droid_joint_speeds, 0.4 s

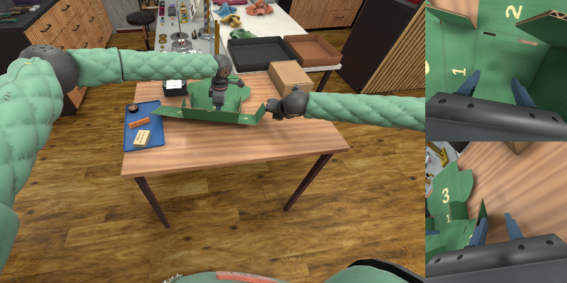R joints 74 63 -98 116 33 -50 95, 782 -318 70, 66 10 -75, -22 -93 -31, 38. L joints 85 16 -102 84 86 -76 -33, 810 -93 71, 0 0 -100, -97 23 0, 67. Torso joints 712. Head -5 50. Camera 141 -11 666, 63 -5 -77, -8 -100 0

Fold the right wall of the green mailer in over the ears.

[0.11, -0.19, -0.18, -0.05, -0.04, -0.59, -0.24, 0.60, 0.00, 0.00, 0.00, 0.00, 0.00, 0.00, 0.00, 0.39, 0.001, 0.00, 0.00]
